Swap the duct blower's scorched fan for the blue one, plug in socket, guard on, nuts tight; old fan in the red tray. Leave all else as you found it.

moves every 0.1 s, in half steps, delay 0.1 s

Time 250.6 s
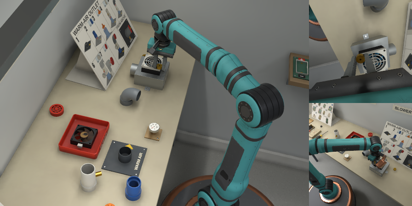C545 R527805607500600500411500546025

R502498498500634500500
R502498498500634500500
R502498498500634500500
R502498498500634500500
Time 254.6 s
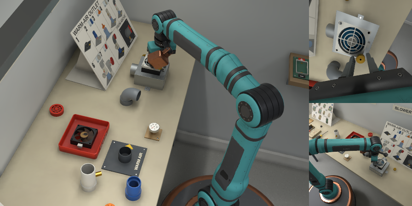C545 R527805607499600500595500530034

hold
R500498498500546500466
R500498498500590500500
R502498498500626500500
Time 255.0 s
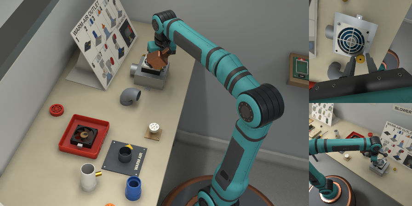C545 R527805607500600500600500509025

R502498498500634500500
R502498498500634500500
R502498498500634500500
R500498498500634500500
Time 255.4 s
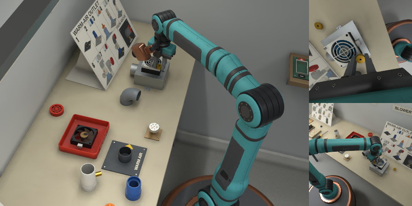C545 R527805607500600500576500435025

R500498498500634500500
R500498498500634500500
R500498498500634500500
R500498498500634500500
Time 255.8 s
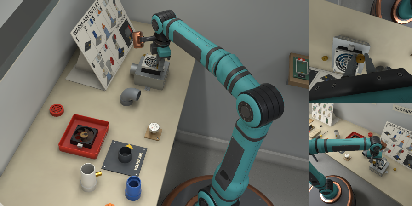C545 R527805607500600500505500400025

R500498498500634500500
R500498498500634500500
R500498498500634500500
R500498498500634500500
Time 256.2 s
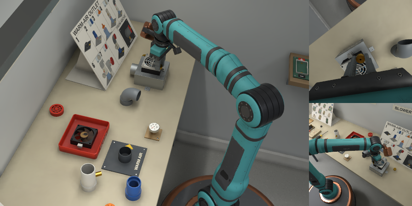C545 R527805607500600500431500428025

R502498498500634500500
R502498498500634500500
R502498498500634500500
R500498498500634500500
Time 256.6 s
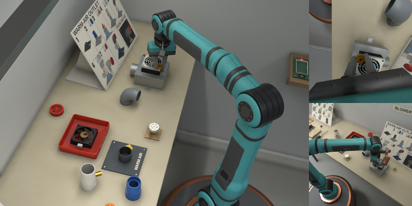C545 R527805607500600500400500500025

R500498498500634500500
R500498498500634500500
R502498498500634500500
R502498498500634500500
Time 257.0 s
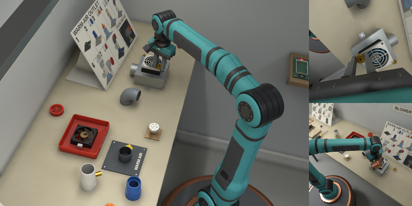C545 R527805607500600500431500572025

R502498498500634500500
R502498498500634500500
R502498498500634500500
R502498498500634500500
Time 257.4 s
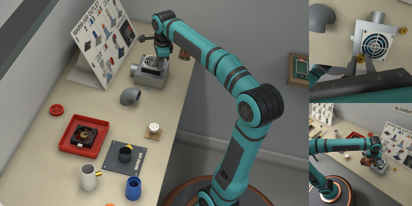C545 R527805607500600500514500599025

R502498498500634500500
R502498498500594500500
R502498498500510500500
R502498498500428500510
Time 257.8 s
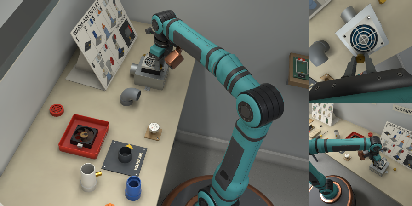C545 R527805607500600500558500582025

R502498498500380500509
R502498498500366500500
R500498498500364500500
R500498498502366500500
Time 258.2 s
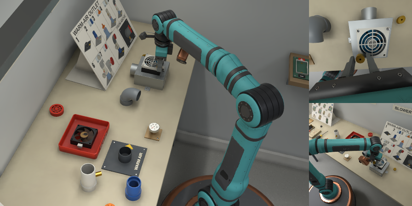C545 R527805607500600499487500599034

R500498496502366500500
R502498496502366500500
R502496496500366500500
R502496498500366500500
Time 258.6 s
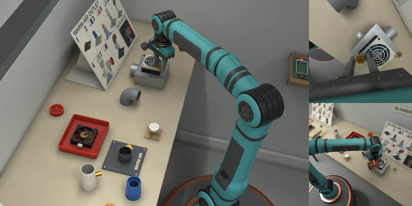C545 R527805607500600500414500550034

R500496498500366500500
R500498498502366500500
R500498498502366500500
R502498498502366502500
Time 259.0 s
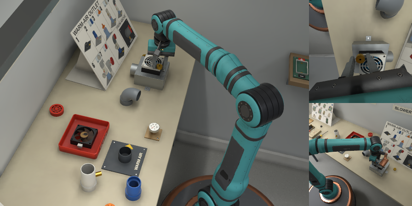C545 R527805607500600500404500472034

R502498498500366502500
R502498498500366500500
R502498498500366500500
R502496498500366500500
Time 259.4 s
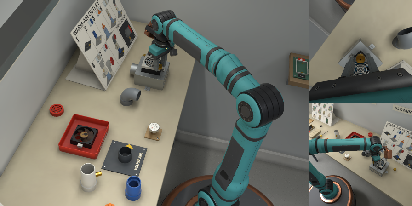C545 R527806607500600500454500411034

R502496496500366500500
R502496496500366500500
R500498498500366500500
R500498498500366502500
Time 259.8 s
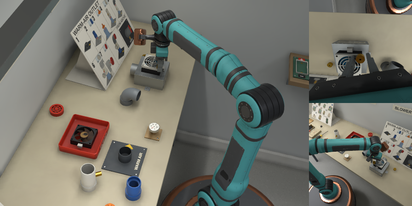C545 R527805607500600500532500405034

R500498498500366500500
R502498498500368500500
R502498498500368500500
R502498498498366500500
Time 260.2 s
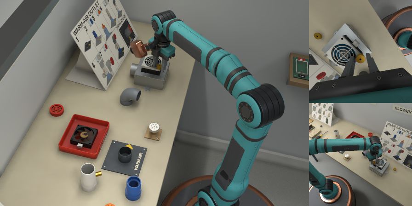C545 R527805607500600501590501457034

R502498498498366500500
R502498498500372500466
R500498498500438500500
R500496498500526500500
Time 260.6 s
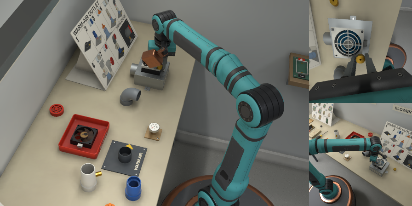C545 R527806607499600500598501518025

R502496498500598500500
R502496498500628500500
R502496498500634500500
R502496498500636500500
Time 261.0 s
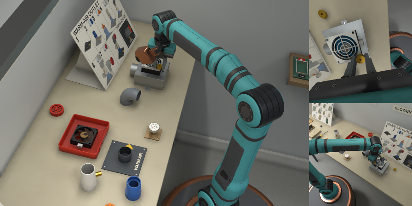C545 R527806607500600500584500446025

R500496498500636500500
R500496498500634500500
R500496498500634500500
R500496498500634500500
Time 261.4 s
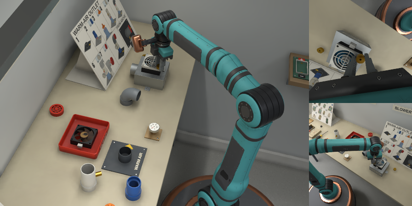C545 R527806607500600500528500404025

R500496498500634500500
R500496498500634500500
R500496498500634500500
R500498498500634500500
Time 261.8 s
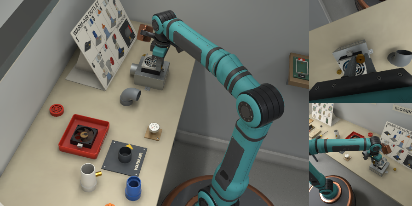C545 R527806607500600500442500419025

R500498498500634500500
R500498498500634500500
R500498498500634500500
R500496498500634500500
